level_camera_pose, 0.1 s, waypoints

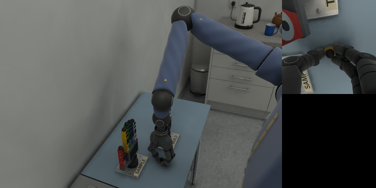R 57 919 801, 0 100 1, 82 0 -58, 15, tips 0 -20 177, 15 19 178, -15 17 178. Base. Camera 941, -2 55 83, 100 4 0
R514730450500600501582500442015t500500500i500500500m500500500 B500500500

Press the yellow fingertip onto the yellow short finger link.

R514730450500600501582501442014t500498500i500499500m500495500
